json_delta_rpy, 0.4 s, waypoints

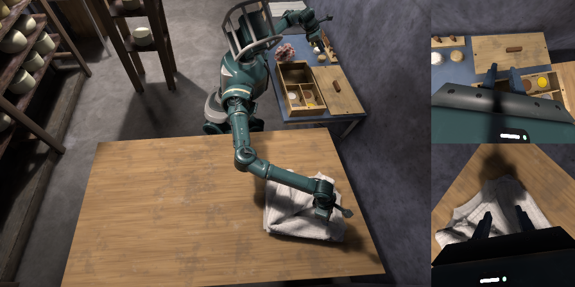R 523 -611 109, 43 -13 -90, -29 -96 0, 51. L 409 248 296, 65 0 -76, -1 -100 0, 26. Base. Camera 156 -938 1060, -16 50 -85, 96 27 -3

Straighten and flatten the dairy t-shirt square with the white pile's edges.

{"right": {"position": {"x": -4.4, "y": -14.5, "z": 21.4}, "rotation": {"roll": 0.1, "pitch": -0.1, "yaw": -9.8}, "grip": 0.50}, "left": {"position": {"x": 0.0, "y": 0.0, "z": -0.1}, "rotation": {"roll": 0.0, "pitch": 0.2, "yaw": -0.1}}}
